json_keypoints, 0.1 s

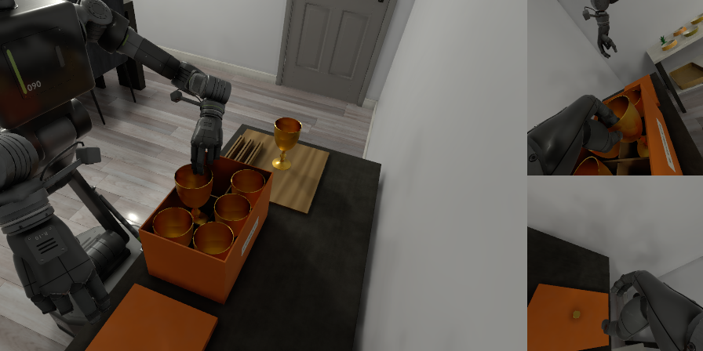R 579 -371 334, 0 0 -100, 94 -33 0, 52, tips 15 14 124, 24 80 125, 6 80 125, -10 40 66, -22 39 60. L 495 45 230, 12 -34 -93, -38 85 -36, 0, tips 14 -38 124, 23 -49 125, 7 -51 125, -10 -42 57, -20 -38 54. Base. Camera 887 -503 826, -27 69 -67, 90 43 9
{"right": {"points": [579.1, -370.8, 454.3, 545.5, -359.0, 334.2, 613.3, -382.6, 334.3], "thumb": [15.3, 13.5, 124.3], "index": [23.6, 80.0, 125.4], "middle": [6.1, 80.5, 125.2], "ring": [-9.7, 40.0, 66.3], "little": [-21.5, 39.0, 59.7]}, "left": {"points": [480.1, 86.1, 341.4, 490.8, 53.6, 225.9, 498.4, 36.5, 233.2], "thumb": [13.6, -38.4, 123.8], "index": [23.1, -49.1, 125.1], "middle": [6.8, -51.1, 124.8], "ring": [-9.8, -42.3, 56.7], "little": [-20.4, -37.8, 53.9]}, "base": [0.0, 0.0, 0.000]}

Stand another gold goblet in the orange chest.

{"right": {"points": [579.1, -370.7, 454.2, 545.6, -359.1, 334.1, 613.3, -382.7, 334.3], "thumb": [15.3, 13.9, 124.3], "index": [23.7, 79.3, 125.4], "middle": [6.0, 80.1, 125.3], "ring": [-9.7, 40.8, 66.3], "little": [-20.5, 39.0, 59.7]}, "left": {"points": [479.9, 86.3, 305.7, 490.8, 53.8, 190.3, 498.7, 36.3, 197.8], "thumb": [21.1, -76.5, 101.6], "index": [18.1, -30.5, 115.4], "middle": [3.7, -31.3, 111.8], "ring": [-10.0, -41.8, 56.8], "little": [-19.7, -37.8, 54.1]}}
